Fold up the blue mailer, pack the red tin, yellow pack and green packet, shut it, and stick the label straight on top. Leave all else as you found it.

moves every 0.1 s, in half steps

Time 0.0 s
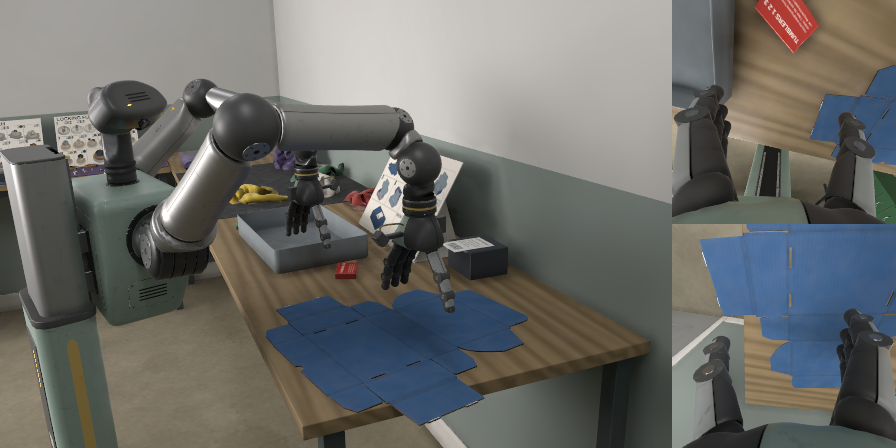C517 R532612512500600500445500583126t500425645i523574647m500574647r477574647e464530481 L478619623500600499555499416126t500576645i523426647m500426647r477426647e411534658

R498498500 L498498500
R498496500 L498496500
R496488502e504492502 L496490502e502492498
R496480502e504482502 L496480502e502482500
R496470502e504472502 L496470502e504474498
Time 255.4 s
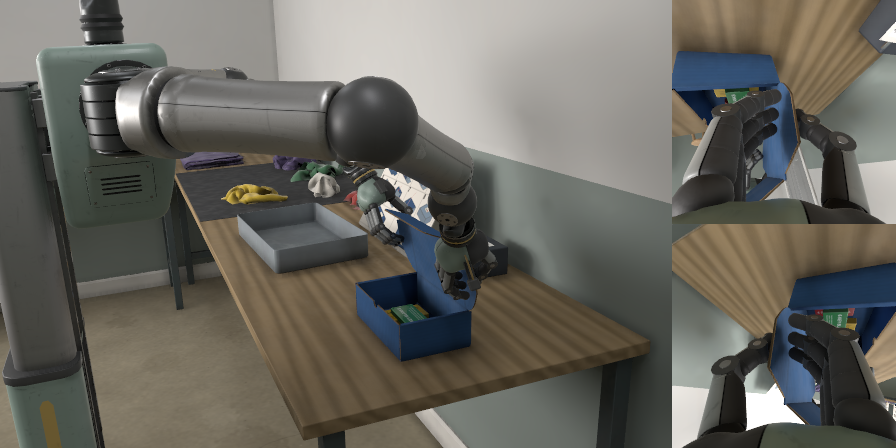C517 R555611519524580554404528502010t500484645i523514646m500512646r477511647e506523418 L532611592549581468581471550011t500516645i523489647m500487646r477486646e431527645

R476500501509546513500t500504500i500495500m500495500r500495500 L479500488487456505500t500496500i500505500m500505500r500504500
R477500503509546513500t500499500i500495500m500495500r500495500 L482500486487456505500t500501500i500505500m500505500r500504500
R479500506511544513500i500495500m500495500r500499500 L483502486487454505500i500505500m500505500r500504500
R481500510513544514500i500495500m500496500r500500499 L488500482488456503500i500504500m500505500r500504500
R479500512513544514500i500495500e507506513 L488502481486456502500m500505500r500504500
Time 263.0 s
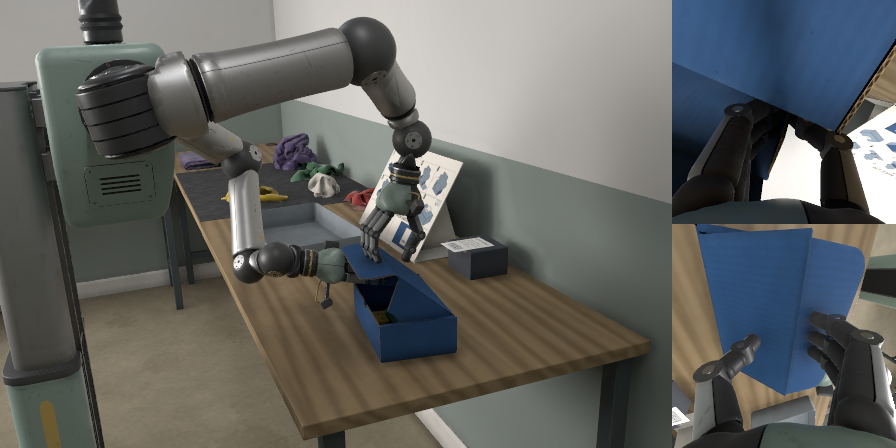C517 R521606547479597492408477467056t500463645i523536646m500536647r477536647e508506489 L518626573597521512481536592000t500512644i523501644m500496645r477492646e438569622

R484502500500516498500m500499500 Lt500501500i500499500m500499500r500499500
R484502502500516498500m500499500r500500501
R484502502502516498500r500501501 Lt500501500i500499500m500499500r500499500
R486500502502516500500i500500501 L494498495i500499500m500499500r500499500
R490500499 L471496493500504500500t500503500i500496500m500496500r500496500e474510515
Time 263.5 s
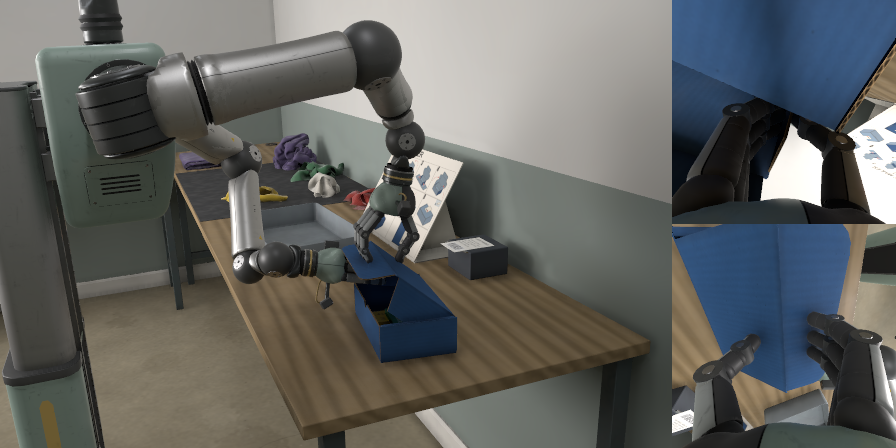C517 R518606548478597496405477481055t500463645i523534646m500535646r477535647e510507486 L518626573597520512481536591002t500515644i523499644m500495645r477490646e438569622

L443496489500510502500t500509500i500487502m500488501r500492500e444518530
L428498492500512502500t500514500i500482502m500485501r500489500e429518536
R496498500 L428496492500512500500t500518499i500482502m500483501r500485500e428514534
Ri500501500 L428496492500514500500t500520499i500481501m500485501r500486500e424508533
L434494498498516504500t500511500i500485501m500488500r500489500e423490543
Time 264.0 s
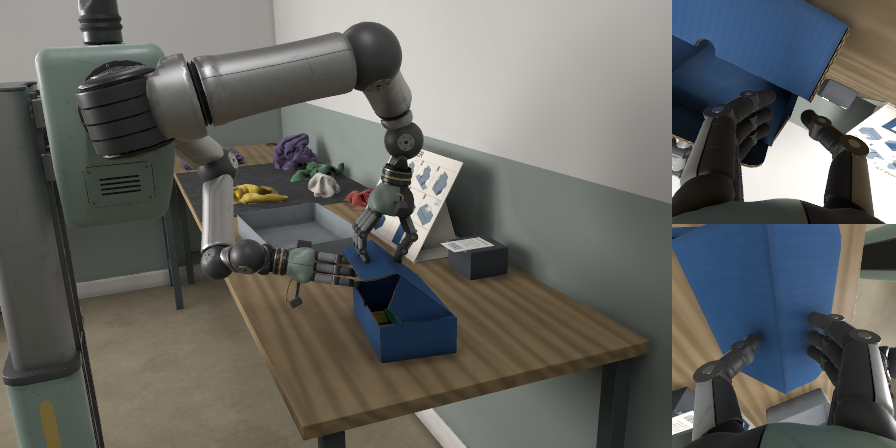C517 R517606549478597496404478482055t500463645i523535647m500535646r477536647e510508486 L501625571598522502491536593038t500532644i523479646m500477646r477475646e419573631

L453488523494520517500t500503500e427436574
L474480547488524531500t500497501m500496500
L487474559487524539500t500496501
L496480556487524541500
L500484552487524541500t500498500
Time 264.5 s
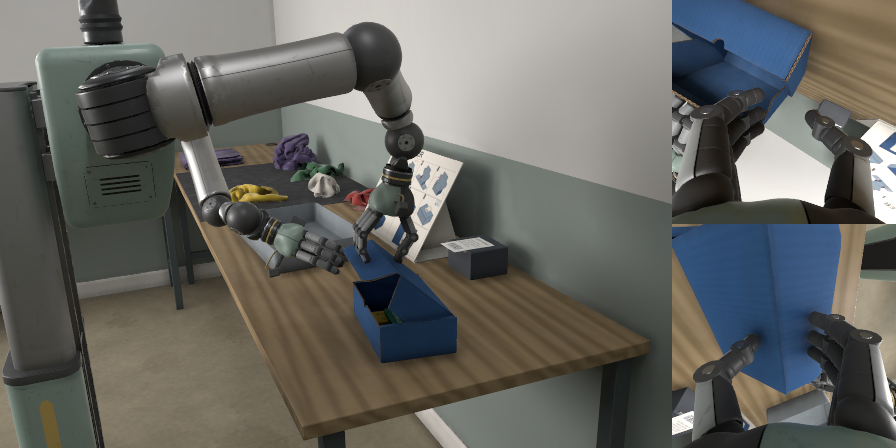C517 R517606549478597496404477482055t500463645i523536647m500535646r477536647e510508486 L494621581587545479499543590047t500534645i523469647m500469647r477469646e401545651

L509488547487524543500
L530498540486526549500
L550508534486528555500
L567514528485530559500
L576518519485530559500
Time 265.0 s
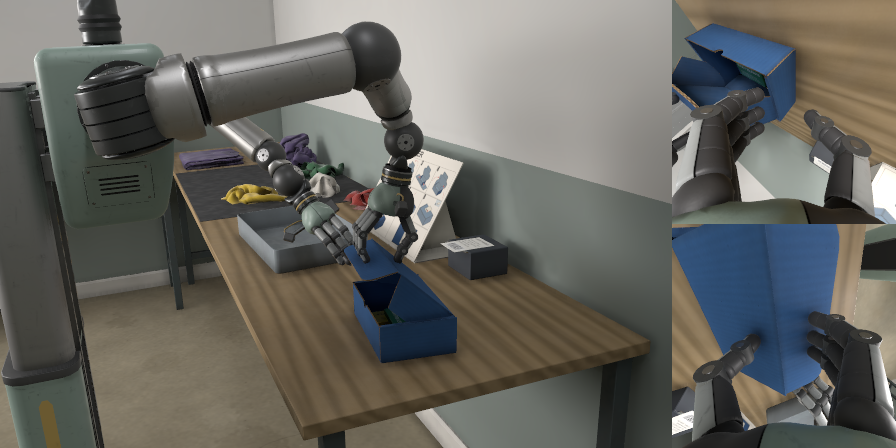C517 R517606549478597496404478482055t500463645i523536647m500535646r477536647e510508486 L502622590552571453500555583046t500533645i523469647m500469647r477469646e409528653

L567522496489524547500
L547528473492516531500
L524534465496508516500
Rm500501500 L510532467
L502528480502500500500
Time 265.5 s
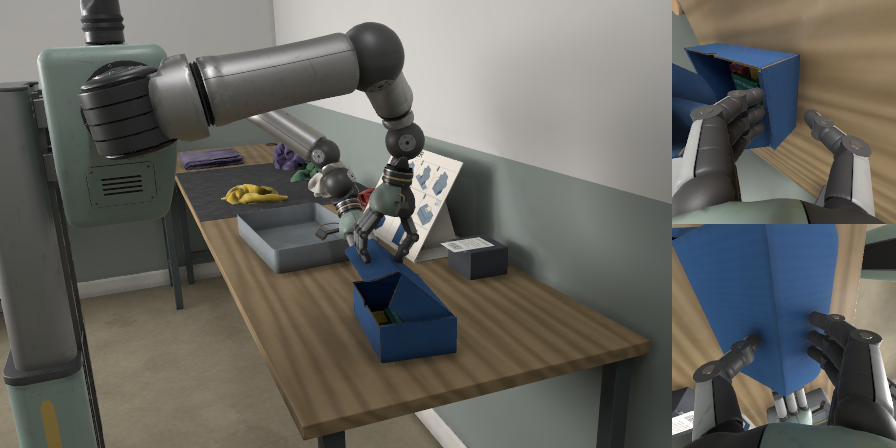C517 R518606549478597496404478482055t500463645i523536647m500535647r477536647e510508486 L513631585525577442496561579046t500533645i523469647m500469647r477469646e433530643

L501522492
L500522496
Rt500501500 L498524496i500503500
L498522498i500505500
Li500507500
